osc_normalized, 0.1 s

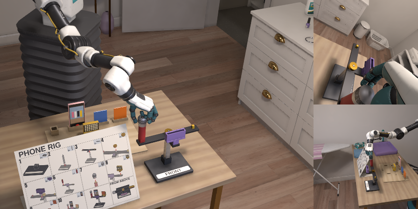R 591 -508 274, 0 0 -100, 88 47 0, 36, tips 15 21 124, 24 72 125, 6 72 125, -10 40 66, -21 39 59. Base. Camera 1054 -1870 1373, -23 78 -58, 94 32 5

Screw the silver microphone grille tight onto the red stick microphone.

[0.000, 0.000, 0.000, 0.000, 0.000, 0.000, 0.44, 0.000, 0.000, 0.000, 0.000, -0.017, 0.000, 0.000, -0.027, 0.000, 0.000, 0.000, 0.000, 0.000, 0.000, 0.000, 0.000, 0.000, 0.000]
